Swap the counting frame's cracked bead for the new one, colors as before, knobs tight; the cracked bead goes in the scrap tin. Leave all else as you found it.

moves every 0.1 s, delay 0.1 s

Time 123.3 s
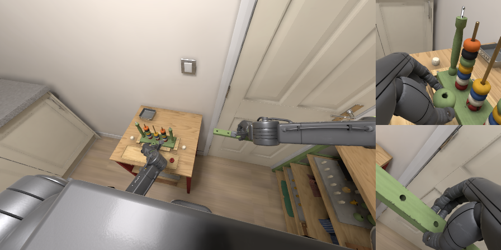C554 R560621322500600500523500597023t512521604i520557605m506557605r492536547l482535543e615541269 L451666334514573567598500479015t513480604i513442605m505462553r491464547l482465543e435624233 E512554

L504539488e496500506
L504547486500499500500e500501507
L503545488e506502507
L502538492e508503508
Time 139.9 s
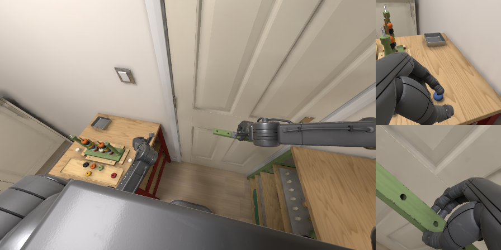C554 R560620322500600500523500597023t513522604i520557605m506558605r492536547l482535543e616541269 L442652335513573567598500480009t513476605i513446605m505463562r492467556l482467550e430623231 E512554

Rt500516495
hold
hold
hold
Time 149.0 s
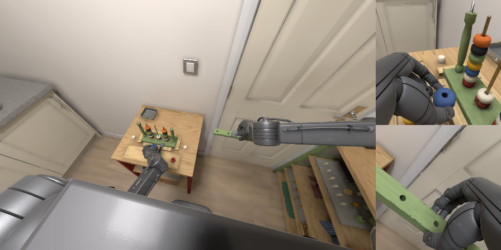C554 R560621322500600500523500597023t512522604i520558605m505558605r492536547l482535543e615541270 L451668332513573567598500480014t513479604i513441605m506462552r492465547l482465543e434624232 E512554

hold
hold
hold
hold
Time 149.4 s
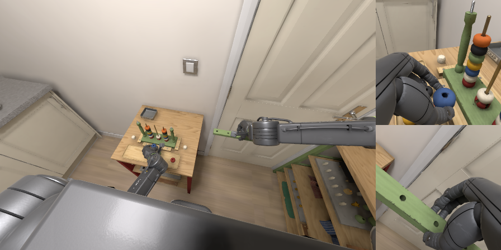C554 R561621322500600500523500597023t512522604i520558605m505558605r492536547l482535543e616541269 L451668332513573567598500480014t513479604i513441605m506462552r492465547l482465543e435624231 E512554

hold
L491505496
L479512493
L464520489
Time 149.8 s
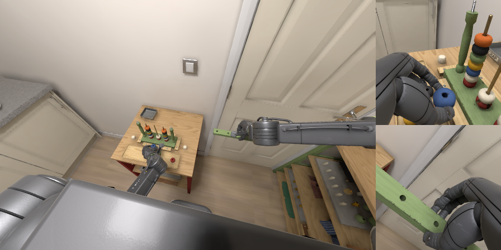C554 R560621322500600500523500597023t512522604i520558605m505558605r492536547l482535543e615541269 L448670331513573567598500480014t513479604i513441605m506462552r492465547l482465543e433623230 E512554

L455525486500501500500
L451529484e472489492
L454530485500501500500
L467530489
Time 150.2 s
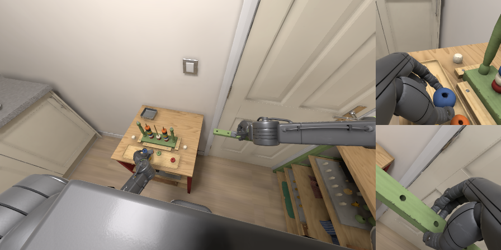C554 R560621322500600500523500597023t512522604i520558605m505558605r492536547l482535543e616541270 L432680326514573567598500479014t513479604i513441605m506462552r492465547l482465543e425620227 E512554

L481529493
L492525497
L498521498
L500513499
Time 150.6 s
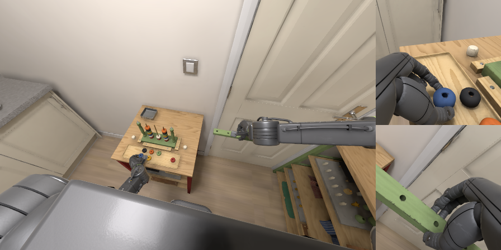C554 R560621322500600500523500597023t512522604i520558605m505558605r492536547l482535543e616541269 L427689325514573567598500479014t513479604i513441605m506462552r492465547l482465543e425620229 E512554

hold
hold
L500500499
hold
Lt501491498i501509498r500499500
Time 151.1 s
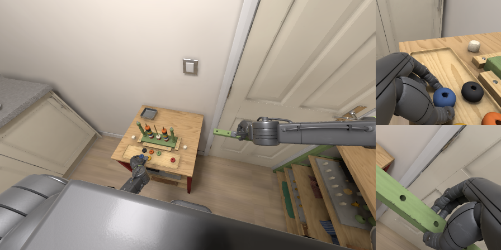C554 R560621322500600500523500597023t512522604i520558605m505558605r492536547l482535543e616541270 L427691325514573567598500479014t513479604i513441605m506462552r492465547l482465543e426621230 E512554

Lt500497499i500503499
Lt500501500i500499500r500501500
Lt500501500i500499500r500501500
Lt500502500i500498500
Lt500502500i500498500
Lt500503500i500497500
Lt500504500i500498500m500501503r500500502l500500501
Lm500501506r500501503
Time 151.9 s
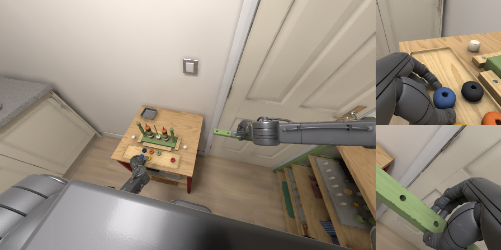C554 R560621322500600500523500597023t512522604i520558605m505558605r492536547l482535543e616541270 L427691325514573567598500479021t513483604i513437605m506462553r492465548l482465543e426621229 E512554

Lm500502506l500501504
L500498499m500501506r500501505l500501503
L500487499m500500504
L502476501m500499503l500500501e491495495
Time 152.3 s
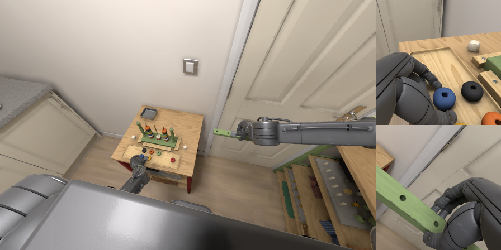C554 R560621322500600500523500597023t512522604i520558605m505558605r492536547l482535543e616541269 L428690325514573567598500479022t513485604i513437605m506464560r492467553l482466547e426620229 E512554

L514471512r500499502l501501503e497499502
Rt503515496i499492497 L528473524e509507515
L540479535e522513526
L545484540l500500501e529515534
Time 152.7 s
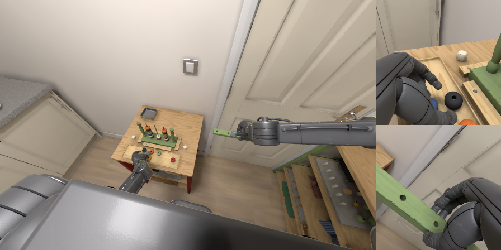C554 R561621322500600500523500597023t513522604i520557605m505557605r492536547l482535543e616541270 L436680332514573567598500479022t513485604i513437605m505463562r492466555l482467550e428622233 E512554

L545489542e530513539
L540493540e521508544
L528498536e514504542
Rt500515496i499492499m500493498 L516503531
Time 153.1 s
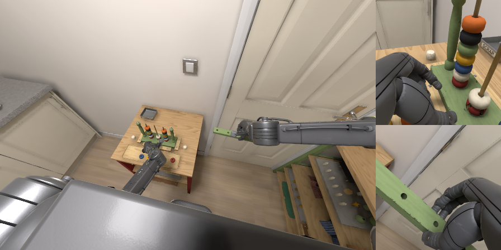C554 R560621322500600500523500597023t513521604i520557605m505557605r492536547l482535543e615541269 L450678346514573567598501479022t513485604i513437605m505463562r492466555l482467550e436626247 E512554

L508506527
L505506523
L503504514
hold
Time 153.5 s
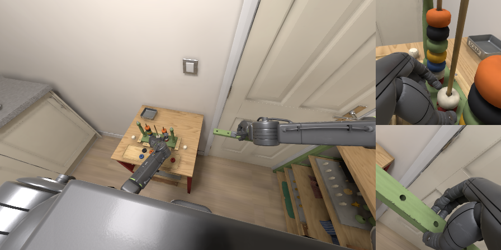C554 R560621322500600500523500597023t512521604i520557605m505557605r492536547l482535543e616541269 L452680355514573567598500479022t513485604i513437605m505463562r492466555l482467550e440626255 E512554

hold
L499499499
hold
hold
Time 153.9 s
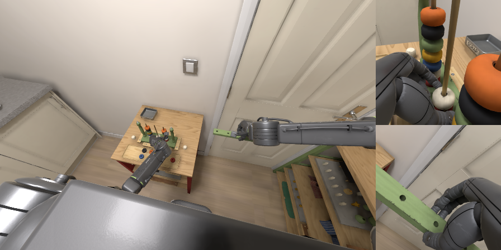C554 R560621322500600500523500597023t512521604i520557605m505557605r492536547l482535543e616541269 L452680355514573567598500479022t513485604i513437605m505463562r492466555l482467550e440626256 E512554

hold
Lt500495500i500504500
hold
Li500504500
Lt500496500i500499500
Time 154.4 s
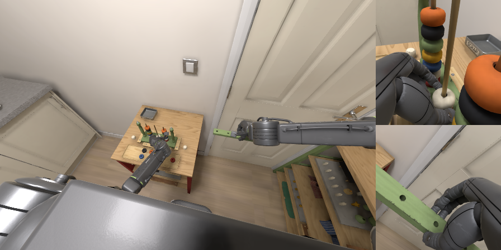C554 R560621322500600500523500597023t512521604i520557605m505557605r492536547l482535543e616541269 L452680355514573567598500479017t513481604i513439605m506463562r492466555l482467550e440626256 E512554

Lt500496500i500499500
Lt499500500i500501500
Lt500497499i501508499l500500499
Lt500493498i501513498m500500497r500500497l500500498
Lt501489497i501513497l501500498
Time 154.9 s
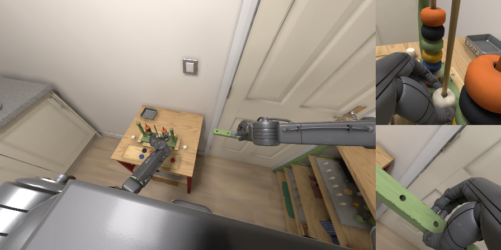C554 R560621322500600500523500597023t512521604i520557605m505557605r492536547l482535543e616541269 L452680355514573567598500479015t513479604i513441605m506463561r492466554l482467549e440626256 E512554

Li501511497l501500498
L500493499t501488497i501512497m500500497r500500498l501500498
L500482499r500500498l500500498
L500469499m500500497r500500498l500500498
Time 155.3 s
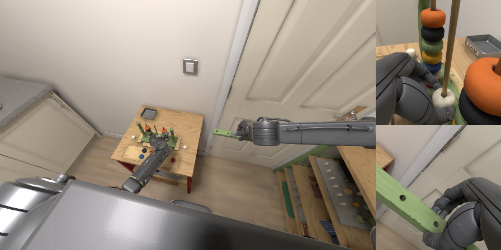C554 R560621322500600500523500597023t512521604i520557605m505557605r492536547l482535543e616541269 L452678355514573567598500479014t513479604i512441605m506463557r492466551l483467547e440626255 E512554

L500458499e490499495
L499451499m500500498r499500498l500500498e489499496
L500449499e493499497
L500449499m500500498r500499498l500499498e501500497
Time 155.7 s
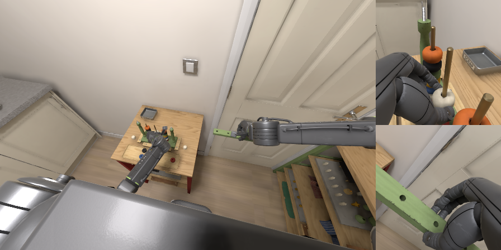C554 R560621322500600500523500597023t512521604i520557605m505557605r492536547l482535543e616541269 L453662355514573566598500479014t513479604i512441605m506463555r492466549l482467545e436625253 E512554

L500449499e508501497
L500453499
L500461499m500499499r500499499l500499499
L499473499
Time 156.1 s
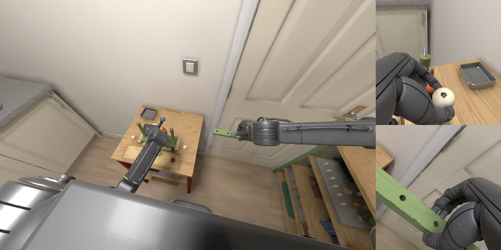C554 R560621322500600500523500597023t512521604i520557605m505557605r492536547l482535543e616541269 L453646355514574566598500479014t513478604i512441605m506463553r492465548l482466543e438626253 E512554

L500485499
hold
hold
hold
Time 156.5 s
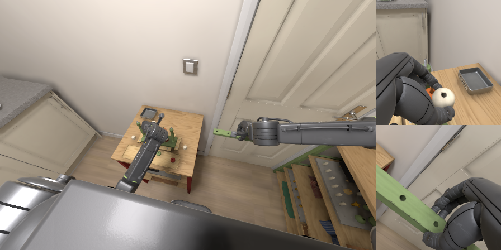C554 R560621322500600500523500597023t512521604i520557605m505557605r492536547l482535543e616541269 L453642355514573566598500479014t513478604i512441605m506462553r492464547l482465543e439626253 E512554

L497500488
L494501475
L491505461
L491512454t499489497r499499499l500499500e485496457
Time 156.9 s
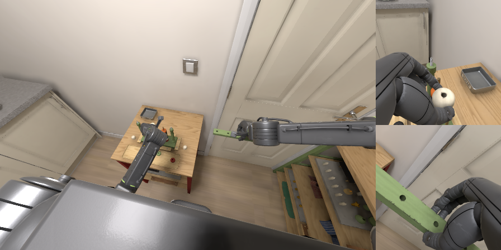C554 R560621322500600500523500597023t512521604i520557605m505557605r492536547l482535543e616541269 L451643348514573566598500479014t513478604i512441605m506462553r492464547l482465543e437626246 E512554

L494526455e487494458
L498540461e492494463
L502550467e498495469
L503553470500500499500e501496475
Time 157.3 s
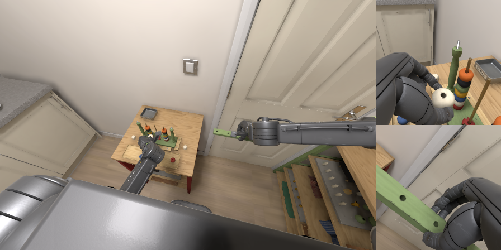C554 R560621322500600500523500597023t512521604i520557605m505557605r492536547l482535543e616541270 L450655334514573567598500479014t512479604i512441605m506462553r491464547l481464543e433624233 E512554

L504554471e501496481
L504554470e493496490
L503553471t502489497e494497496
L501550475e499499499
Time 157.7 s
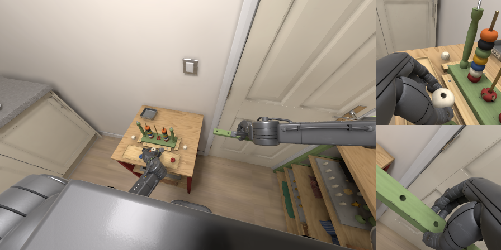C554 R560621322500600500523500597023t512521604i520557605m505557605r492536547l482535543e616541270 L451674324514573567598500479014t512479604i512441605m506462553r491464547l481464543e432622228 E512554

L501542483e505501501
L501533490e506503505
L500526496
L500520498
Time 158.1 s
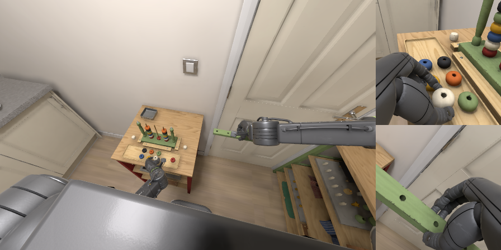C554 R560621322500600500523500597023t512521604i520557605m505557605r492536547l482535543e616541270 L452688320515573567598500479014t513479604i512441605m506462553r491464547l481464543e434623229 E512554

L500513499
hold
hold
L499500499
